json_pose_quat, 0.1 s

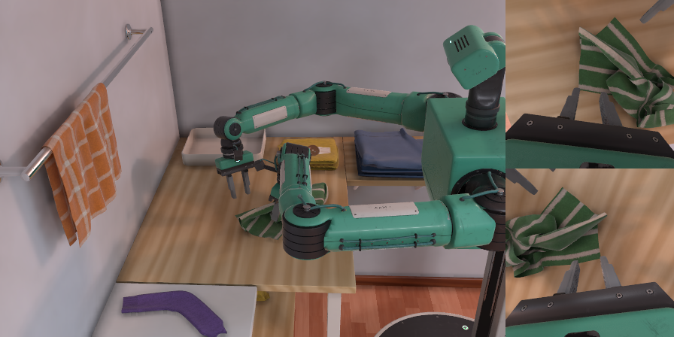R 682 -182 868, -14 23 -96, 86 51 0, 37. L 557 -77 866, 25 -11 -96, -39 -92 0, 35. Base. Camera 459 1233 1807, 11 -85 -51, -99 -9 -6
{"right": {"position": [0.682, -0.182, 0.868], "rotation": [0.118, -0.488, -0.862, -0.065], "gripper": 0.037}, "left": {"position": [0.557, -0.077, 0.866], "rotation": [0.028, 0.971, -0.199, 0.132], "gripper": 0.035}, "base": [0.000, 0.000, 0.000]}

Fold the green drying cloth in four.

{"right": {"position": [0.682, -0.180, 0.862]}, "left": {"position": [0.559, -0.078, 0.859], "rotation": [0.027, 0.972, -0.195, 0.132]}}
